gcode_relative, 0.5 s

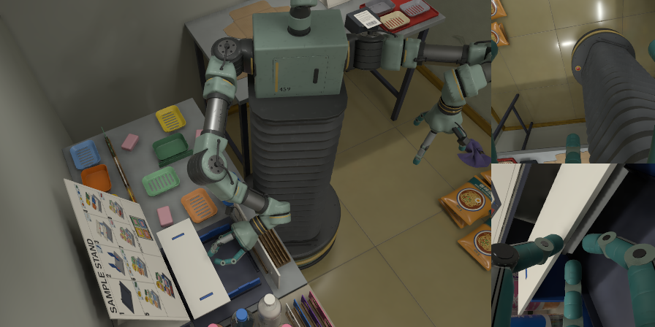R 539 -287 109, 41 -85 -32, -13 30 -95, 23, tips 0 -20 147, 17 9 146, -16 10 147. L 344 360 378, 0 0 -100, 72 -70 -1, 142, tips 0 82 147, 71 -41 147, -71 -41 147. Base. Camera 1125 -155 1419, -58 -2 -82, 3 100 -4

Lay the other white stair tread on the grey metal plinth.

T1 G91 G1 X-1.6 Y3.9 Z24.2 A0.0 B0.0 C0.0 S9.3
T1 M100 (thumb) 0.0 3.7 -2.3
T1 M100 (index) -5.8 -2.8 -2.5
T1 M100 (middle) 5.7 -3.4 -2.5
